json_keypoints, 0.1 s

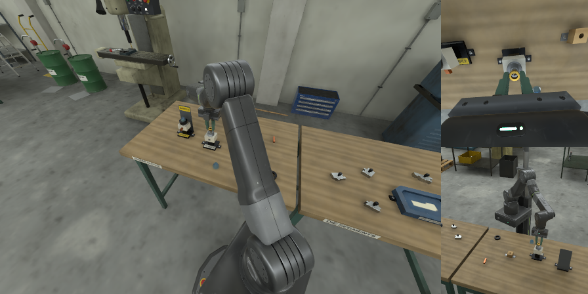R 413 538 985, 0 0 -100, 31 -95 0, 22. Base. Camera -105 54 1531, 56 44 -70, 62 -78 0
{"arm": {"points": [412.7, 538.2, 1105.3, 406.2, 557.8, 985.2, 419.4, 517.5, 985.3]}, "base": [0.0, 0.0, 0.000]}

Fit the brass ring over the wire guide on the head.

{"arm": {"points": [412.5, 538.5, 1100.3, 409.6, 547.6, 980.3, 415.8, 528.6, 980.4]}, "base": [-0.1, -0.1, 0.000]}
